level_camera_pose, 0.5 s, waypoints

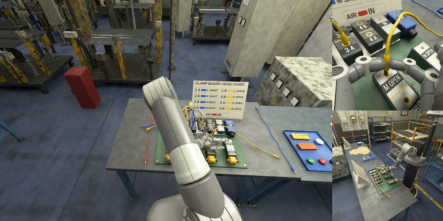R 299 812 564, 63 47 62, 73 -8 -68, 4, tips 0 -16 158, 30 95 176, 0 11 160, -30 96 176. Base. Head -13 45. Camera 905, 0 71 70, 100 0 0
R575703391563547562573492432004t500500500i500500500m500500500r500500500 B500500500 E500500

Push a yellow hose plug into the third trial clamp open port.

R575705391563547562573491432000t500514492m500479486r500499500
